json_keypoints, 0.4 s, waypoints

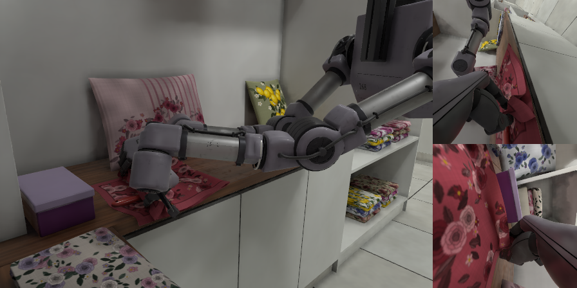R 772 -150 30, 55 -38 -75, 71 68 18, 0, tips 13 44 124, 21 56 125, 5 46 63, -12 43 56, -28 40 51. L 672 44 26, 45 -49 -74, 57 80 -18, 1, tips 14 -27 123, 20 -41 122, 5 -45 63, -12 -43 55, -28 -40 51. Base. Camera 592 778 376, -10 -96 -27, -99 11 1
{"right": {"points": [706.6, -105.2, 120.0, 765.1, -157.1, 28.4, 779.3, -143.6, 31.9], "thumb": [12.7, 43.6, 124.2], "index": [21.2, 55.9, 125.4], "middle": [5.0, 45.5, 63.1], "ring": [-11.8, 43.2, 55.9], "little": [-27.8, 40.2, 51.2]}, "left": {"points": [618.4, 102.7, 115.4, 678.4, 51.9, 24.1, 666.6, 35.4, 27.8], "thumb": [13.6, -27.0, 123.1], "index": [19.9, -40.6, 121.9], "middle": [5.0, -44.7, 62.9], "ring": [-11.8, -42.9, 55.4], "little": [-27.8, -40.4, 50.7]}, "base": [0.0, 0.0, 0.000]}

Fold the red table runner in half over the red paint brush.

{"right": {"points": [707.9, -104.5, 117.6, 766.5, -156.3, 26.0, 780.7, -142.7, 29.6], "thumb": [15.9, 53.3, 120.1], "index": [20.3, 45.6, 121.5], "middle": [5.0, 45.4, 63.0], "ring": [-11.7, 43.3, 55.8], "little": [-27.5, 40.3, 51.2]}, "left": {"points": [618.5, 104.2, 112.6, 678.4, 53.7, 21.2, 667.0, 37.7, 24.7], "thumb": [16.8, -39.3, 119.7], "index": [18.8, -28.4, 114.8], "middle": [5.0, -44.2, 63.2], "ring": [-11.6, -42.7, 55.5], "little": [-27.4, -39.7, 51.2]}, "base": [-0.1, -0.1, 0.000]}
